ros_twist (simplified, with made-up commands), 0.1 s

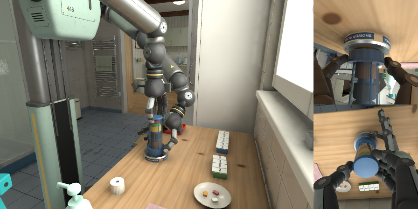R 517 -87 159, 0 0 -100, -1 100 0, 45, tips 0 -31 144, 23 20 146, 0 31 147, -23 22 146. L 521 -80 41, -32 -63 -71, 89 -45 0, 68, tips 0 44 145, 23 -100 132, 0 -41 147, -23 -103 129. Base. Camera 773 -702 385, -36 90 -25, 93 38 0

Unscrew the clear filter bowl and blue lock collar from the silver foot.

right_twist: {linear: {x: 0.000, y: 0.000, z: 0.000}, angular: {x: 0.00, y: 0.00, z: 0.00}}
right_gripper: {position: 0.030}
right_thumb: {thumb_x: 0.000, thumb_y: 0.000, thumb_z: 0.000}
right_index: {index_x: 0.000, index_y: 0.000, index_z: 0.000}
right_middle: {middle_x: 0.000, middle_y: 0.000, middle_z: 0.000}
right_ring: {ring_x: 0.000, ring_y: 0.000, ring_z: 0.000}
left_twist: {linear: {x: 0.000, y: -0.001, z: -0.009}, angular: {x: 0.00, y: 0.00, z: 0.69}}
left_gripper: {position: 0.054}
left_thumb: {thumb_x: 0.000, thumb_y: -0.064, thumb_z: 0.001}
left_index: {index_x: 0.000, index_y: 0.012, index_z: 0.001}
left_middle: {middle_x: 0.000, middle_y: 0.117, middle_z: -0.010}
left_ring: {ring_x: 0.000, ring_y: 0.012, ring_z: 0.002}
cmd_vel: {linear: {x: 0.000, y: 0.000}, angular: {z: 0.00}}
